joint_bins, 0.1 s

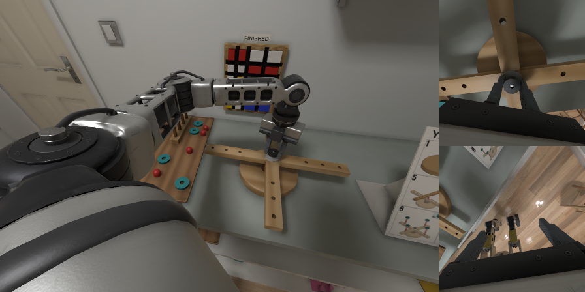R joints 115 50 -92 116 -68 98 -112, 363 -178 269, 0 0 -100, 0 -100 0, 110. L joints 79 47 -79 94 83 -94 -118, 476 229 115, 0 0 -100, 26 -97 0, 32. Torso joints 391. Base. Head 49 41. Camera 95 64 472, 49 57 -66, 76 -65 0

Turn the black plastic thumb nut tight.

128 128 128 128 128 128 128 255 128 128 128 128 128 128 128 110 128 128 128 128 128 128
